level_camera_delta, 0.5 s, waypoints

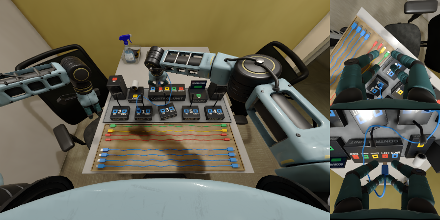R -36 460 481, 0 91 42, -100 -1 1, 26, tips 19 -21 131, 19 21 131, -19 9 130, -19 -9 130. L -340 467 288, -20 97 -16, -65 -1 76, 23, tips 19 20 131, 19 -20 131, -19 -20 131, -19 20 131. Base. Head 0 57. Camera 686, 0 84 54, 100 0 0

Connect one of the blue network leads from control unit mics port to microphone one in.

R495504506499500500499i500500500m500486493r500513493 L495504506499500500500t500500500i500500500m500500500r500501500 B561548499
